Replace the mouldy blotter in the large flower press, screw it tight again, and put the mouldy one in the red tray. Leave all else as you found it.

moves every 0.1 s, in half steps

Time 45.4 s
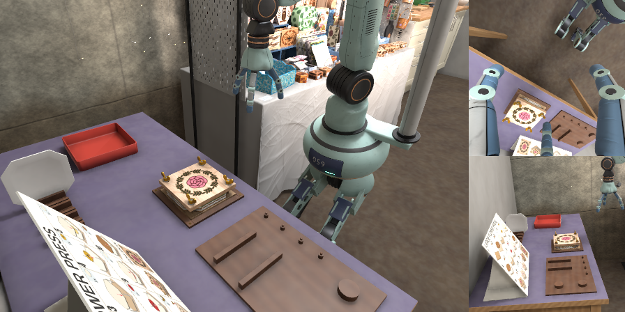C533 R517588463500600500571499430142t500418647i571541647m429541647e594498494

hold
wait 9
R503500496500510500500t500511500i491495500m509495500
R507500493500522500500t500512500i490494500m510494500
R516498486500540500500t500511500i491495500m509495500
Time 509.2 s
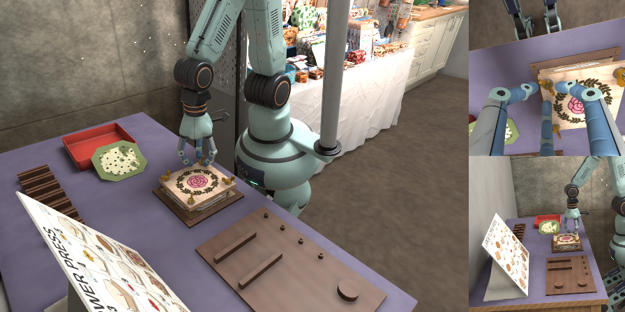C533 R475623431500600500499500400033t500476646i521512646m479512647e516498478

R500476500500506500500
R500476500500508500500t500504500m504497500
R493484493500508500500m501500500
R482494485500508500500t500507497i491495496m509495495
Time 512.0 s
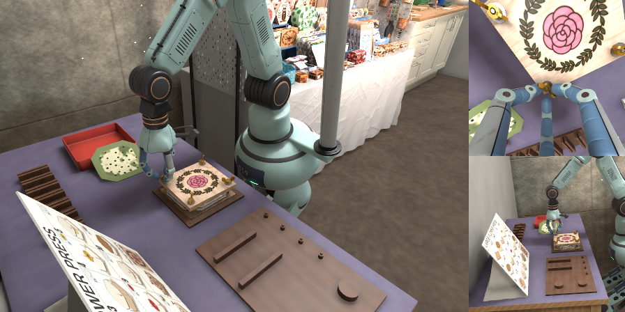C533 R453623413500600500460500408019t500482646i515509646m485509646e501505462

R499500504500536500500
R500500502500526500500
R502500502500524500500
R502500502500524500500
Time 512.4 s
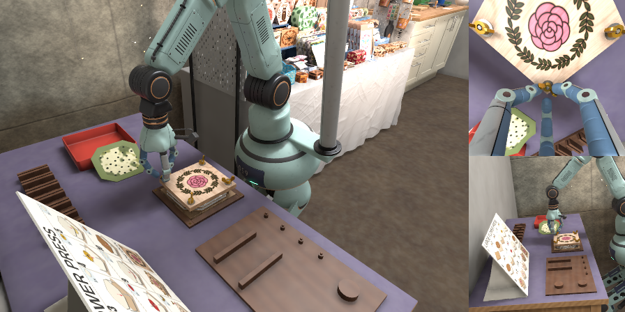C533 R453623414500600500442500418019t500483646i516509646m485509646e501505462

R502500502500526500500t500499501i499500500
R502502502500530500500
R501502504500532500500t500498501
R501500504500536500500
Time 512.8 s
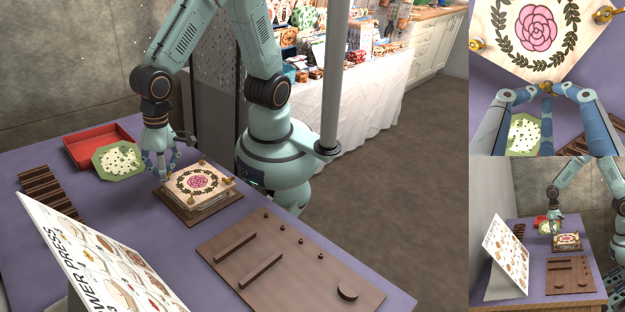C533 R453623414500600500426500433020t500483646i517509647m485509646e501505462

R502500502500540500500i498500500
R502502502500544500500
R504502503500546500500t500497501i496500499
R504500503500546500500
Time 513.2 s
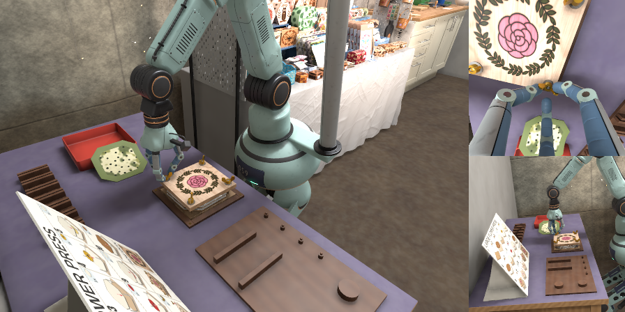C533 R454623415500600500408500461020t500483646i518509647m485509646e501505463

R504500503500546500500i495500499
R504502503500546500500
R504502503500546500500i494500498
R504500503500546500500t500497501i493500498
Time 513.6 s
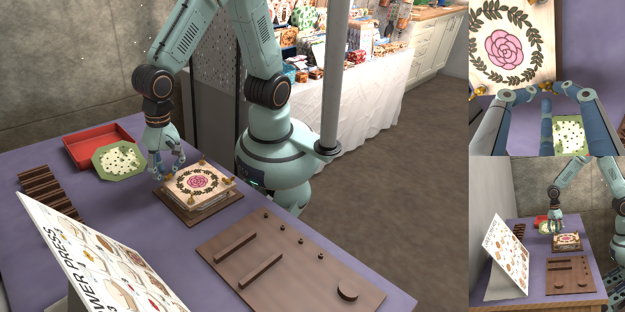C533 R454623415500600500400500495021t500483647i519509648m485509646e502504463

R504500503500548500500
R504502501500548500500i491500497
R504502501500548500500t500497501
R504500501500548500500i489501497
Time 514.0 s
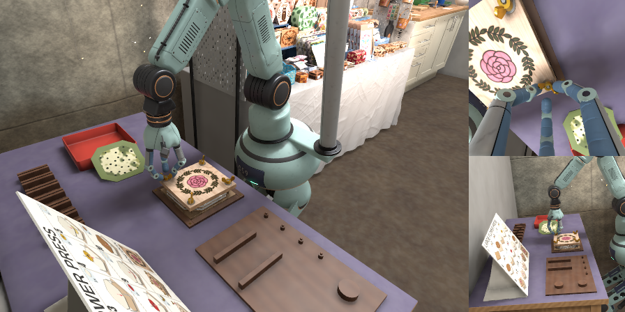C533 R455623416500600500404500529022t500482647i520508648m485509646e502504464

R504500501500548500500
R504500499500546500500t500497501i487501496
R504500499500546500500
R504502499500548500500t500496501i485502495
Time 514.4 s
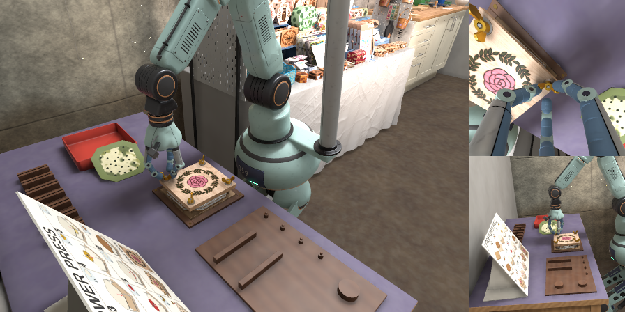C533 R456623416500600500420500560022t500482647i521508648m485509646e502504464

R504502499500546500500
R502500498500536500500i483502495
R500500500500524500500i482502494
R500500500500518500500i481502494
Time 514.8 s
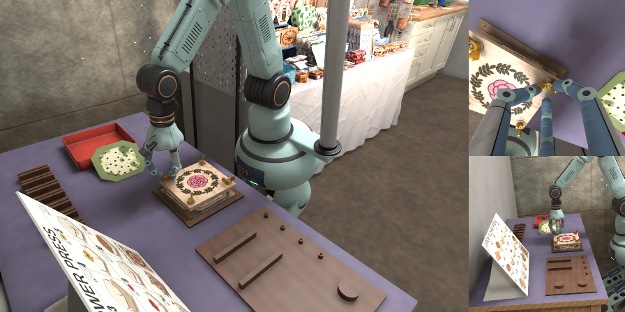C533 R457623416500600500434500575023t500482646i521508648m485509646e503504464

R500500498500518500500i480502493
R500500498500518500500
R500500498500518498500i479503492
R500500498500518498500i478503492
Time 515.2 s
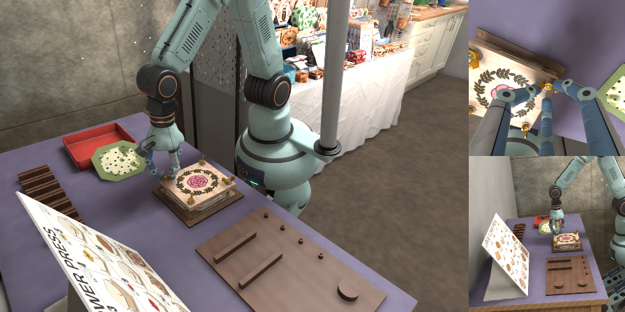C533 R457623415500600500444500583022t500482646i521508648m485509646e503504464

R500500500500518500500i477503491
R500500500500518500500i476503491
R500500500500518500500i475504491
R500500500500520500500i474504490
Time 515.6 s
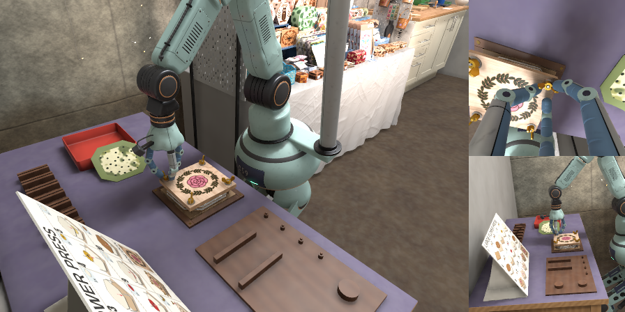C533 R457623415500600500454500589022t500482647i521508647m485509646e503504464

R502500500500520500500
R500500500500518500500i473504489
R500500500500518498500i472504489
R502500500502520498500t500497501i471504488
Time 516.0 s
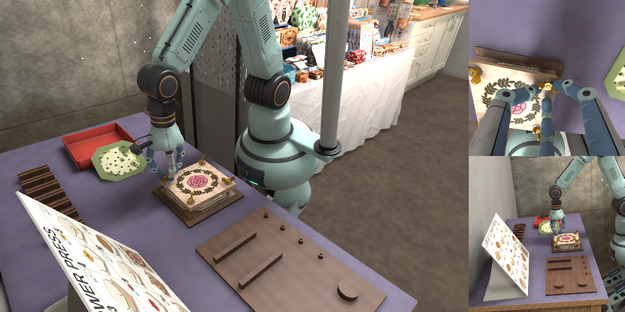C533 R457623415500600500465500594022t500482647i520508647m485509646e503504464

R500500500502520500500
R500500500500518500500i470505488
R502500500500520500500i470505487
R500500500500498500500i469505487
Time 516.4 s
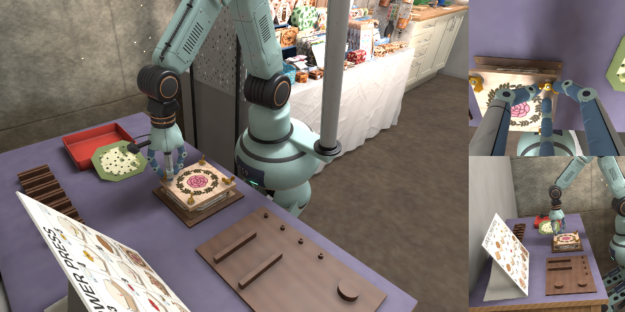C533 R457623415500600500475500597022t500482646i520508647m485509646e503504464

hold
Ri469504486
hold
Rt500496502i469503486
Rt500500501i480502492m502499500
R501500504500496498500t500501499i490499496m502499499
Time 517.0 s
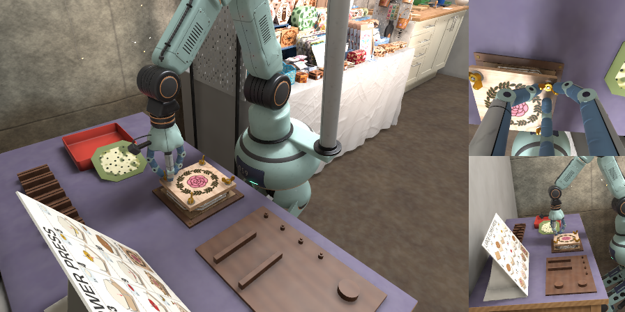C533 R457623414500600500469500595021t500482647i518510647m485508646e503504464

R501500504502488498500i494498498
R499500504502480498500t500501499i494498498
R500500502500472500500i494499498
R500500502500468500500t500501500i496500498m499501500
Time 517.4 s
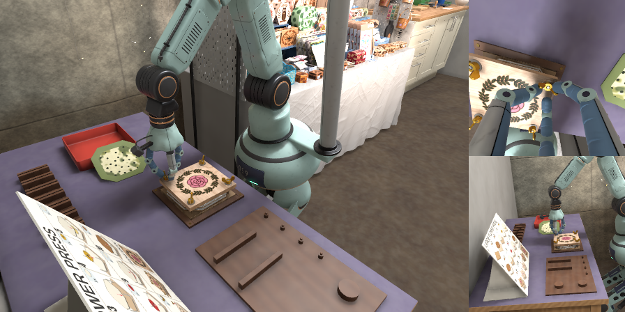C533 R457623415500600500452500588019t500483646i518509647m487507645e503504464

R499500504500464500500t500496501i499502499m496503501
R497500504500458500500t500493501i503503500m493504502
R498498502500452500500t500493501i503503500m493504501
R498498500500468500500t500496500
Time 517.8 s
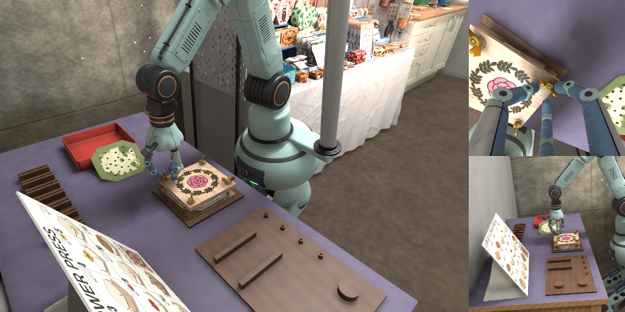C533 R457623415500600500427500569030t500477647i520511647m481511647e503504464

R500500500500488500500
hold
hold
R500490500500454500500
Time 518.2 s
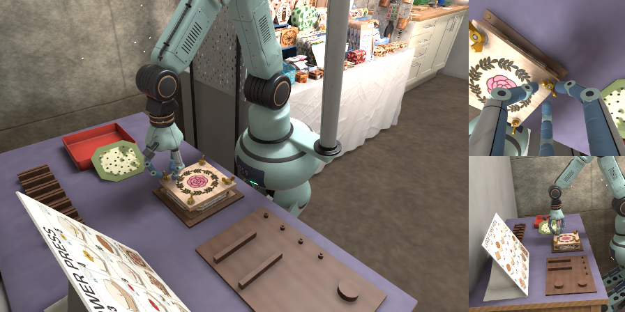C533 R457623415500600500424500564032t500476647i521512647m479512647e503504464

R500480500500408500500t500505500i495497500m504498500
R500474500500390500500
R500478500502390500500t500505500m504497500
R504486499502388500500t500503499i496498498m504498498
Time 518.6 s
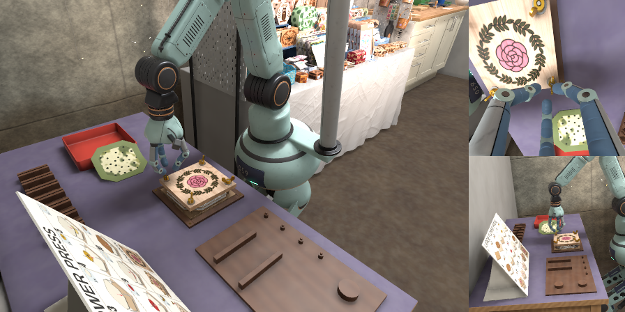C533 R457618415499600500401499489022t500481647i516509647m483510647e505503466

R512494498502388498500t500511495i486492493m514492493
R525500497500390498500t500504499i494497498m505497498
R533502496500390500500t500508497i489494495m510494496
R543500494500390500500t500494503i507504504m494503504
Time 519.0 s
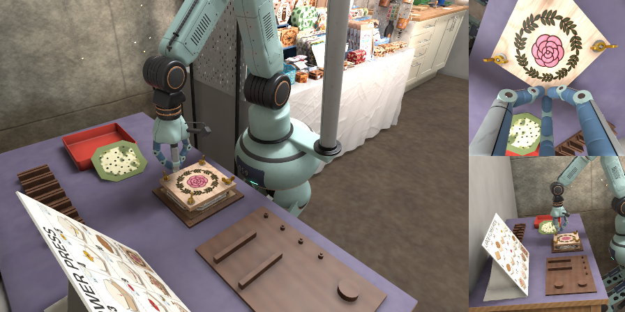C533 R462618415499600500441500419003t500489644i507504642m492505643e507502467

R552500491500390500500
R556500491500390500500
R560500492502390500500
R564500490502388498500
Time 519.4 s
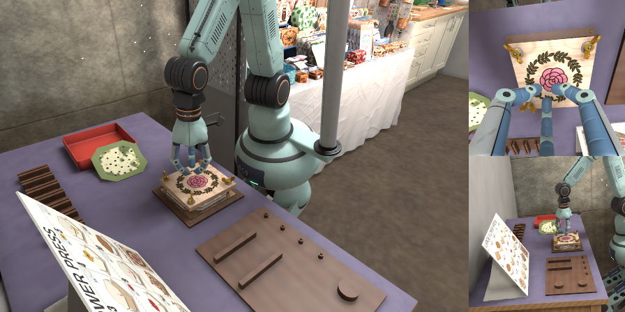C533 R475618413499600500519500402019t500482647i515509647m485508646e511500471

R566500489500388498500m499501500
R566500489500390498500
R562500490500390500500
R558500492500390500500
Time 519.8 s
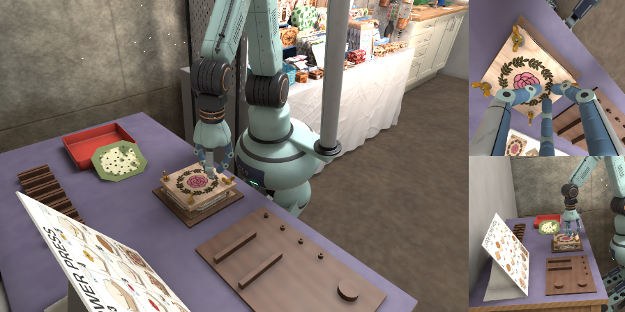C533 R489618410499600500586500448020t500482647i515509647m484509646e513499473

R554500491500390498500
R545500494502390498500
R537500495500388500500
R527500496500390500500
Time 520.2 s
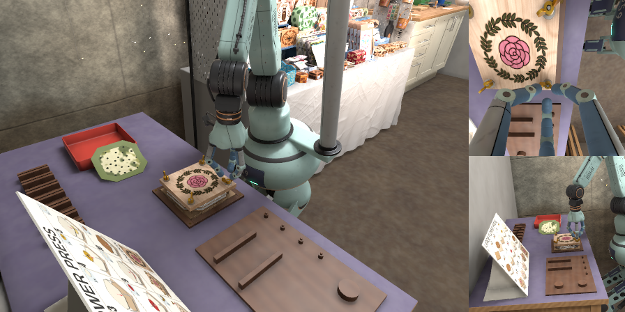C533 R498618409500600500596501529020t500482647i515509647m484509646e514499475

R519500496500398498500
R508502499500438498500
R502500500500476500500
R500500500
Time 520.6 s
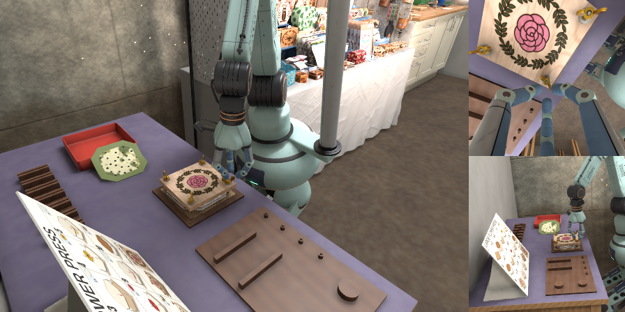C533 R500618409500600500578500563020t500482647i515509647m484509646e514499475

hold
hold
hold
R500510500
R500522500500502500500
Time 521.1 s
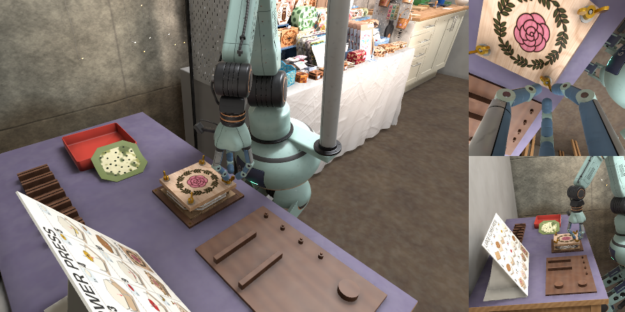C533 R500619409500600500578500562020t500482647i515509647m484509646e514499474

R500524500
R500518500500502500500
R500510502
hold
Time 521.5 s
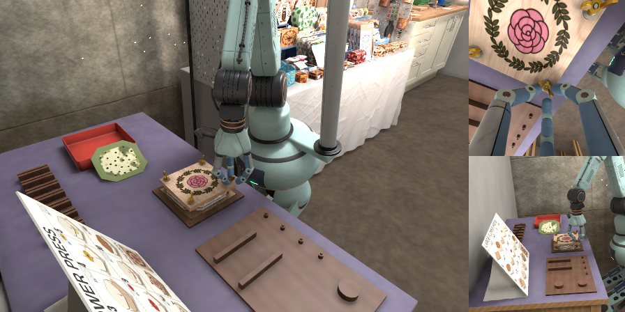C533 R500623409500600500579500561020t500482647i515509647m484509646e513500471

R500500500
hold
R500500498500506500500
R498502498500536500500
R497504496500562500500
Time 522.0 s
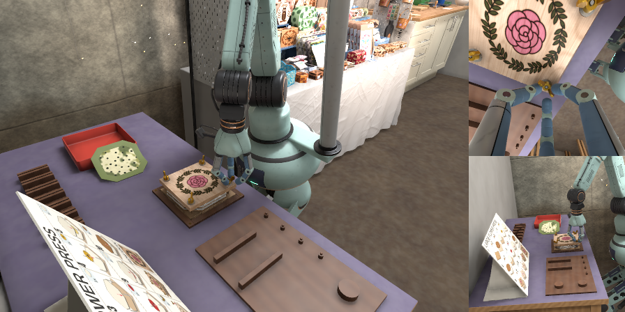C533 R500623409500600500585500552020t500482647i515509647m484509646e513500471

R497502496500556500500
R498500498500536500500
R500500498500526500500
R498500498500524500500
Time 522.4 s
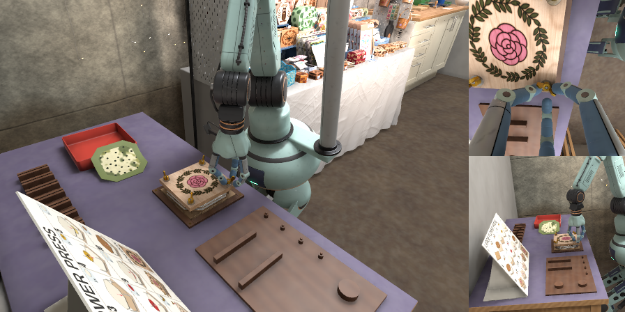C533 R499623408500600500597500522021t500482647i516509647m484509646e513500470

R498500498500524500500
R498500498498526500500i499501499
R498500498498530500500i498501499
R498500498500534500500
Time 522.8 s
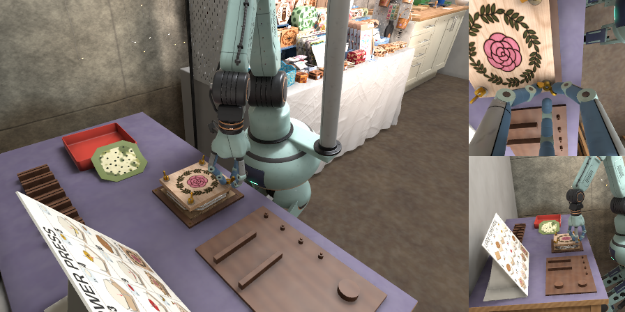C533 R499623407500600499600500502021t500482647i517509647m484509646e513500470

R498500498500536500500
R496500497500540500500i497500499
R496500499500544500500t500501500i496500499
R496500499500546500500
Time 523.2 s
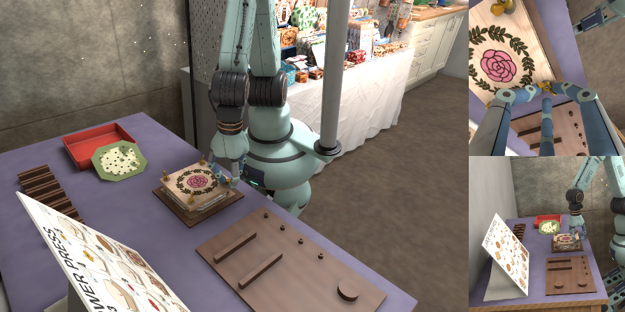C533 R498623407500600500596500473021t500482647i517509647m484509646e513500469

R496500499500546500500
R496500499500546500500i496500499
R496500499500546500500
R496500499500546500500
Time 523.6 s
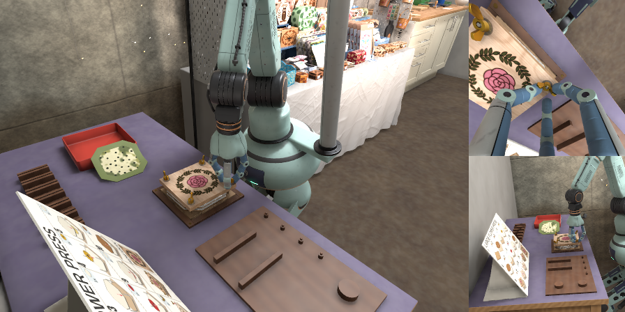C533 R497623407500600500581500442020t500482647i516509647m484509646e512500469

R496500501500546500500
R496500501500546500500
R498500502500546500500i496500498
R498500502500546500500
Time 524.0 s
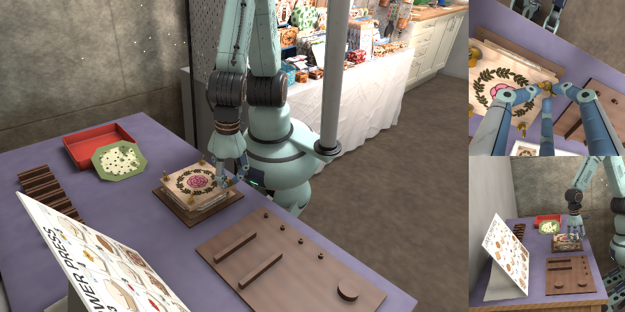C533 R497623407500600500557500418020t500482647i516509647m484509646e512500469

R496500501500546500500t500500499
R496500501498548500500
R497500504498548500500t500499500i497499499
R497500504500546500500
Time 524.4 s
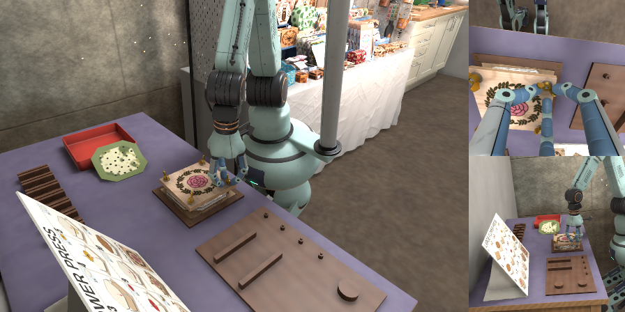C533 R496623408500600499525499403020t500482646i516509646m484509646e512500470

R497500504500546500500
R499500504500548500500
R501500506500548500500i492500498
R503500504500544500500
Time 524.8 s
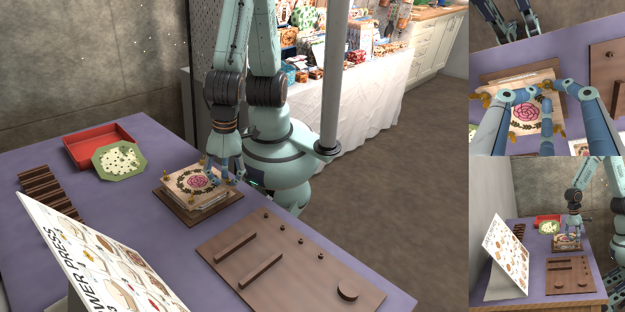C533 R495623409500600499491499400024t500483646i524507648m484509646e512500470

R505502505500536500500i487500497
R506502503502524500500t500498501i484501496
R502500498500492500500t500497501i480502495
Rt500496501i478503495
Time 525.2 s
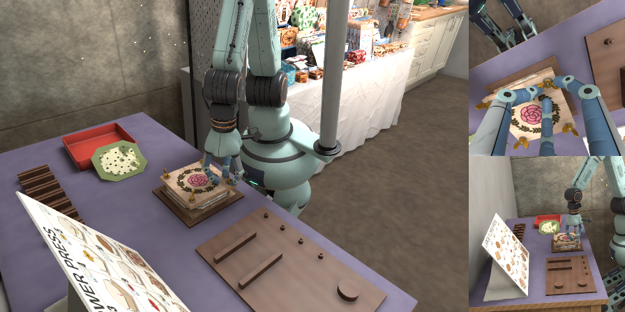C533 R494623409500600499480499402025t500484646i527505648m484509646e513500470

Rt500496501i477502494
Ri476502493
Rt500496502i474502493
R504500501502500500500t500498501i483504496m501499500
R504500499502492502500t500501500i487503497m503498499
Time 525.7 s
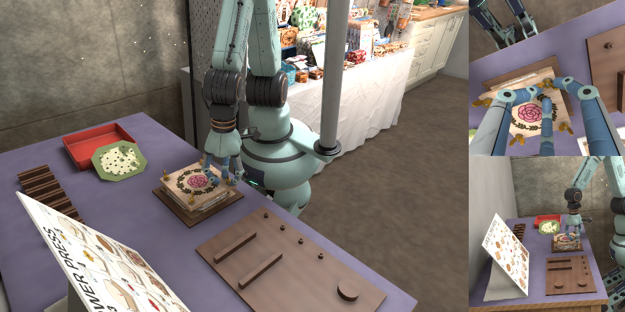C533 R494623409500600499484499401024t500484646i526506649m484509646e512500470

R504500499504484503500i488502497
R504500499502476500500
R504500497500470500500t500500499i491499497m500500499
R505500495500466500500t500498500i494500498m498501500
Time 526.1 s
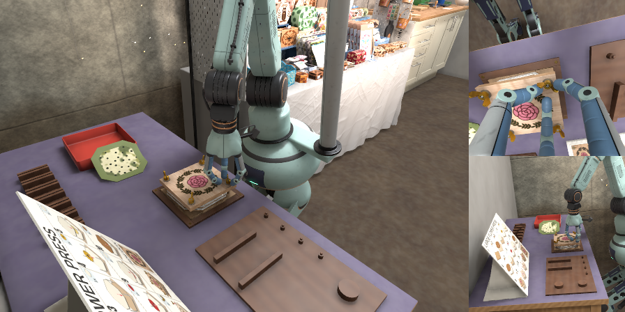C533 R495623408500600500498500400021t500484646i523507648m487508646e512500470

R505500495502462500500t500494500i498503498m494504501
R505498495500450500500t500493500i500504499m492504501
R505498495500444500500t500493501i501505500
R505500495500442500500t500496500
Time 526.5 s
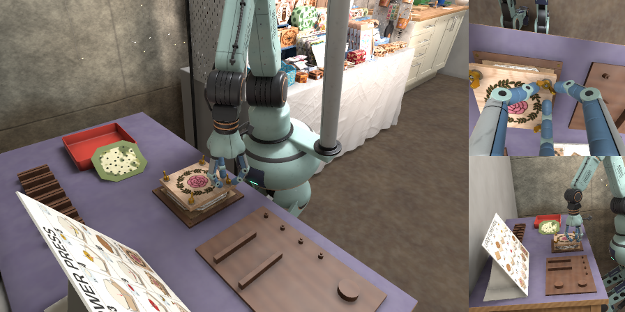C533 R496623407500600500536500407030t500477646i521511646m480511646e512500469

R505502495500450500500t500499500
R502500498500472500500
hold
hold
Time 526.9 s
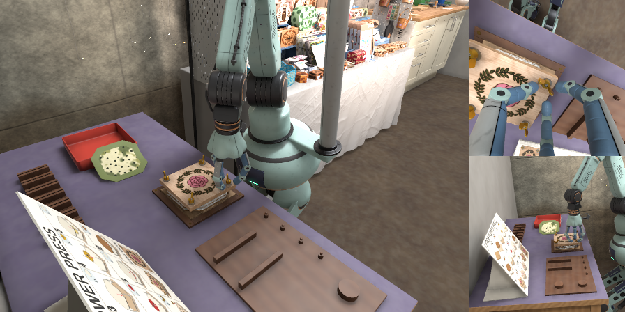C533 R497623407500600500557500418033t500475646i521512647m479512646e512500469

hold
R500490500500520500500
R500480500500542500500t500504500i496497500m504498500
R500476500500552500500
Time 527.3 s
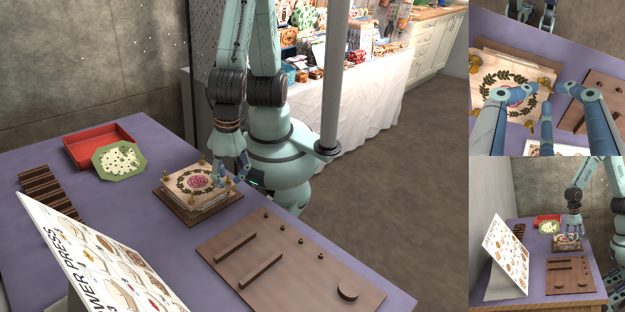C533 R497621407500600500544500410032t500476646i521512647m479511646e513500470

R502478500500552500500t500504500i495497500
R508486503500550500500t500500501i499499499m501500500
R511496506500552500500t500508497i490494495m510495496
R515500506500552500500t500503500i499500500m502499500
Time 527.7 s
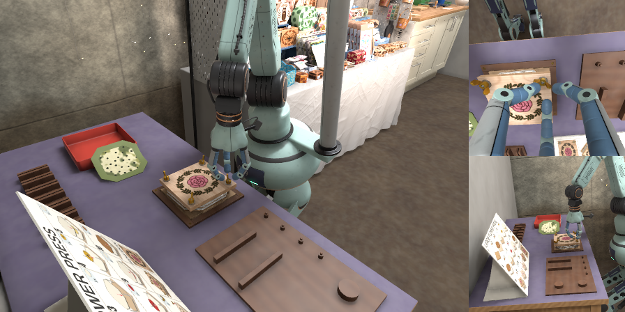C533 R498618407499600500506500400022t500480646i516509646m484509646e514499473

R515500506500548500500t500509496i488494495m511494495
R509500505500530500500t500498501i503502502m497501502
hold
hold
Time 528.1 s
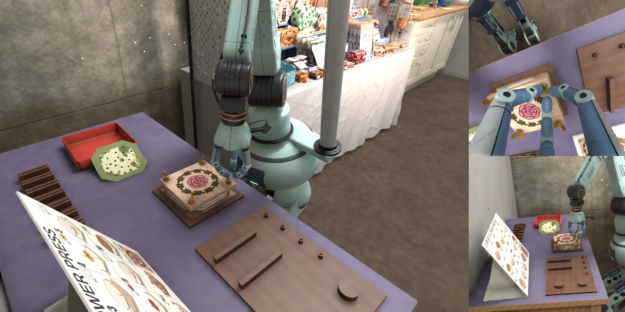C533 R500618408499600500483500401014t500484645i512507645m487507645e514499474

hold
Rt500500501
hold
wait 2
R500512500500506500500
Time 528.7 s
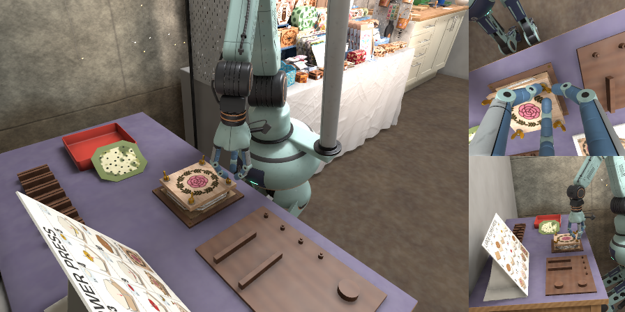C533 R500618408499600500483500401019t500482647i515509646m485508646e514499474

R500522500500512500500
R498524500500514500500
R500520502
R501514504500472500500
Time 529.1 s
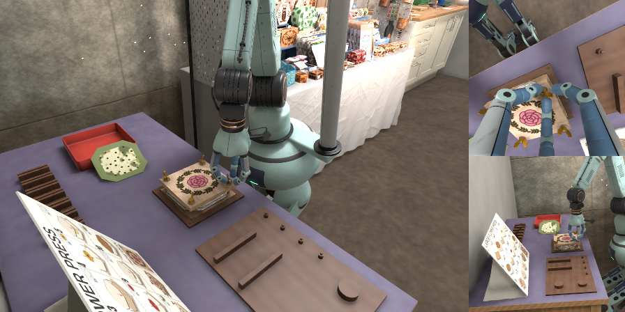C533 R500622408500600501475501403019t500482647i515509646m484508646e513500470

R503508504500440500500
R502502502500444500500
R502500502500464500500
R502500502500476500500m501501500
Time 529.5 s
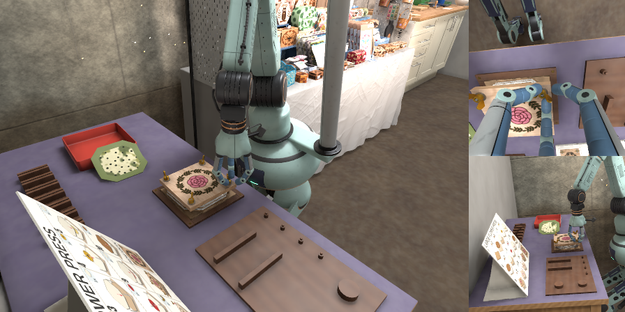C533 R500623409499600500511500401020t500482647i515509646m484508647e513500471

R504500501500480500500
R504500501500482500500
R502500502500482500500
R502500502500482498500m504501500
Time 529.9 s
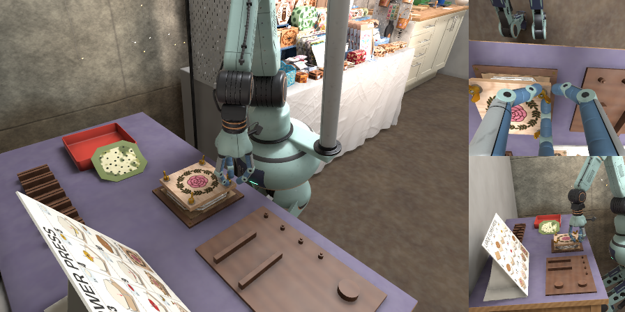C533 R500623409499600500526500403021t500482647i515509646m482508647e513500471

R504500503500482498500
R504500503500482500500m505502499
R502502502500482500500
R502502502500482500500m506502498
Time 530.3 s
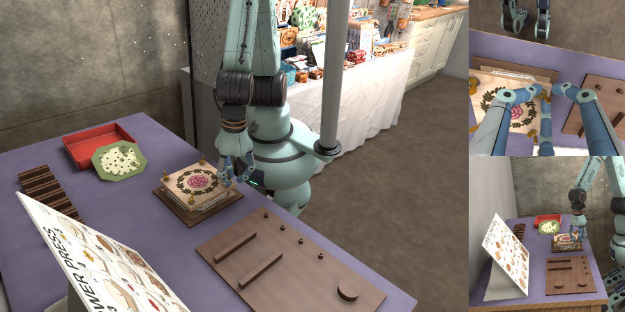C533 R501623410500600500538500408021t500482647i515509646m482508647e513500471

R502502502500482500500m506502498
R502500502500480500500m506502498
R502500502502482500500m506503498
R502500502502482500500
